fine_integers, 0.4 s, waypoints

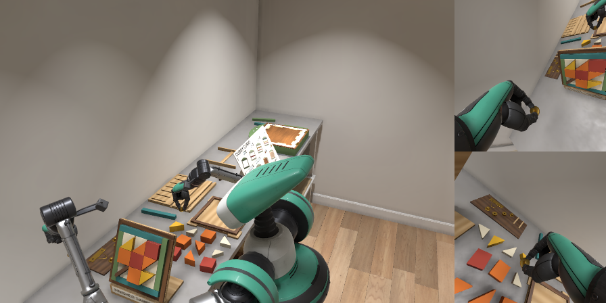R 525 -241 188, 0 0 -100, 100 0 0, 2, tips 15 33 125, 16 57 126, 6 45 63, -10 42 56, -22 42 51. L 525 324 391, 1 0 -100, -82 57 -1, 2, tips 15 -34 124, 16 -58 126, 7 -45 62, -10 -43 56, -22 -42 51. Base. Camera -218 891 1089, 38 -82 -43, -91 -42 0
52465,-24071,18756,-22216,-22182,-34,240,1520,3328,12452,1627,5667,12624,634,4469,6283,-1040,4211,5616,-2192,4157,5080,52490,32401,39142,-14540,27707,-61,212,1543,-3447,12399,1576,-5803,12565,678,-4514,6222,-1024,-4266,5622,-2204,-4209,5108,0,0,0

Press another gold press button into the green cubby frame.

52568,-24026,28851,-22217,-22176,-22,15,1661,4607,12077,1812,4424,12201,632,4471,6276,-1062,4232,5604,-2149,4158,5064,52706,32409,49172,-14558,27712,-26,0,1688,-4455,12095,1780,-4683,12149,675,-4516,6212,-1058,-4217,5573,-2166,-4213,5111,12,25,0
